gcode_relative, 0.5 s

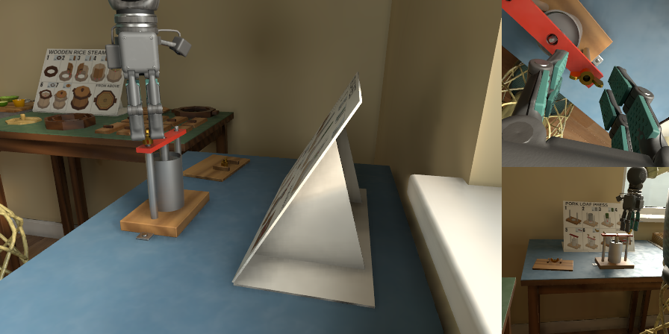R 533 -27 192, 1 1 -100, 32 -95 -1, 50. Base. Camera 739 -646 329, -5 95 -32, 100 5 0

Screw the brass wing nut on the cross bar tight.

G91 G1 X0.1 Y0.0 Z0.1 A-0.6 B-0.2 C53.2 S9.9
